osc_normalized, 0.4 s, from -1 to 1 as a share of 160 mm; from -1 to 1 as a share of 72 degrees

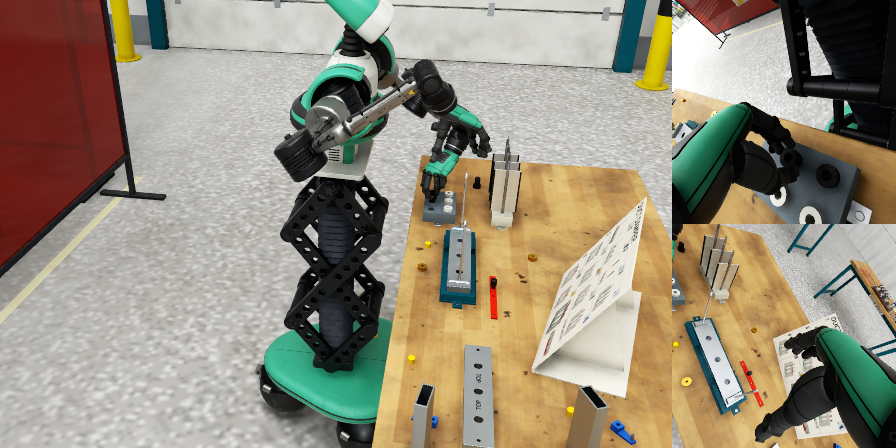R 313 -429 382, -2 0 -100, 82 57 -2, 96, tips 15 -12 123, 21 106 124, 4 106 125, -13 107 122, -28 104 102. L 265 16 61, -1 0 -100, 65 76 -1, 18, tips 15 -29 125, 24 -61 126, 6 -63 125, -10 -42 56, -22 -42 51. Base. Camera 278 -1919 1012, -14 86 -49, 99 16 0

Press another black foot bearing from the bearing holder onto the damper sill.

[0.000, 0.000, 0.000, 0.000, 0.000, 0.000, -1.00, 0.000, 0.000, 0.000, 0.000, 0.000, 0.000, 0.000, 0.000, 0.000, 0.000, 0.000, 0.000, 0.000, 0.000, 0.000, -0.001, -0.001, 0.036, 0.000, 0.000, 0.000, 0.93, 0.000, 0.000, 0.000, 0.000, 0.000, 0.000, 0.000, 0.000, 0.000, 0.000, 0.000, 0.000, 0.000, 0.000, 0.000, 0.000, 0.000, 0.000]
